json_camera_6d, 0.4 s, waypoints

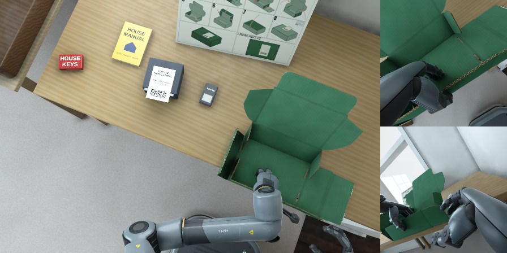R 420 362 1038, -77 -55 33, 56 -83 -8, 54, tips 17 12 124, 27 82 125, 6 82 125, -16 83 121. L 240 222 1065, -8 51 86, -36 79 -50, 53, tips 24 -39 121, 29 -106 123, 6 -110 123, -18 -107 121. Base. Camera 1888, 0 -16 -99
{"right": {"position": [0.420, 0.362, 1.038], "rotation": [-0.318, -0.126, -0.940, 0.559, -0.825, -0.079], "gripper": 0.054, "thumb": [0.017, 0.012, 0.124], "index": [0.027, 0.082, 0.125], "middle": [0.006, 0.082, 0.125], "ring": [-0.016, 0.083, 0.121]}, "left": {"position": [0.240, 0.222, 1.065], "rotation": [0.930, 0.349, -0.118, -0.359, 0.789, -0.498], "gripper": 0.053, "thumb": [0.024, -0.039, 0.121], "index": [0.029, -0.106, 0.123], "middle": [0.006, -0.110, 0.123], "ring": [-0.018, -0.107, 0.121]}, "base": [0.000, 0.000, 0.000]}

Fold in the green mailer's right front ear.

{"right": {"position": [0.376, 0.372, 1.035], "rotation": [-0.245, -0.275, -0.930, 0.574, -0.814, 0.090], "gripper": 0.054, "thumb": [0.017, 0.011, 0.123], "index": [0.027, 0.083, 0.125], "middle": [0.006, 0.082, 0.125], "ring": [-0.016, 0.083, 0.121]}, "left": {"position": [0.239, 0.225, 1.073], "rotation": [0.929, 0.348, -0.123, -0.358, 0.768, -0.531], "gripper": 0.053, "thumb": [0.024, -0.041, 0.120], "index": [0.029, -0.106, 0.123], "middle": [0.006, -0.116, 0.123], "ring": [-0.018, -0.107, 0.121]}, "base": [0.000, 0.000, 0.000]}
